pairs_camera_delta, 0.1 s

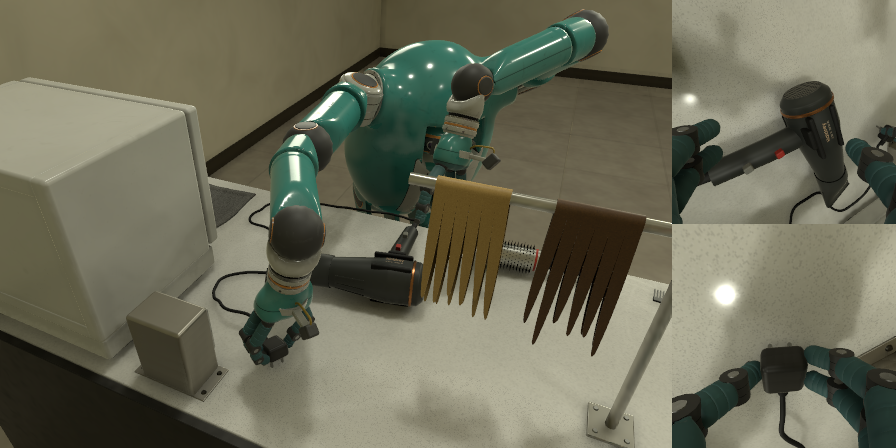R -96 192 785, -19 77 61, -80 23 -55, 31, tips 0 -24 145, 12 24 146, -12 23 147. L 182 -18 909, -23 95 21, -59 3 -81, 100, tips 0 59 146, 12 -59 146, -12 -58 147. Camera 632, -1 -84 -55

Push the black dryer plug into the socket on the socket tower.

R: position x=+1 y=-4 z=-1 grip=-16 thumb thumb_x=+0 thumb_y=+35 thumb_z=-18 index index_x=+0 index_y=-25 index_z=-11 middle middle_x=+0 middle_y=-26 middle_z=-11 | L: position x=+0 y=+0 z=+0 thumb thumb_x=+0 thumb_y=+0 thumb_z=+0 index index_x=+0 index_y=+0 index_z=+0 middle middle_x=+0 middle_y=-1 middle_z=+0
